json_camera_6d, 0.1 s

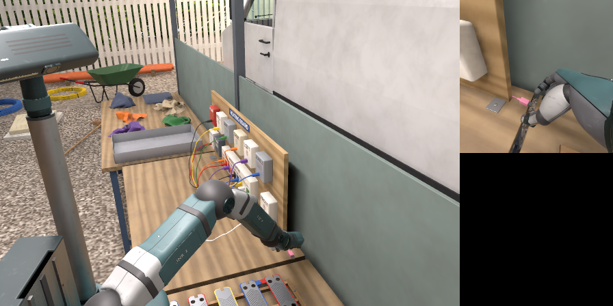R 214 350 1391, -11 57 81, 96 -15 23, 36, tips 15 12 125, 15 82 126, 6 43 75. Base. Camera 964, -4 -91 -40
{"arm": {"position": [0.214, 0.350, 1.391], "rotation": [-0.255, -0.806, 0.534, 0.961, -0.150, 0.233], "gripper": 0.036, "thumb": [0.015, 0.012, 0.125], "index": [0.015, 0.082, 0.126], "middle": [0.006, 0.043, 0.075]}, "base": [0.000, 0.000, 0.000]}

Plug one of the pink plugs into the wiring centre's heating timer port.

{"arm": {"position": [0.217, 0.353, 1.397], "rotation": [-0.256, -0.807, 0.533, 0.961, -0.150, 0.234], "gripper": 0.023, "thumb": [0.015, 0.021, 0.125], "index": [0.015, 0.070, 0.126], "middle": [0.006, 0.043, 0.075]}, "base": [0.000, 0.000, 0.000]}
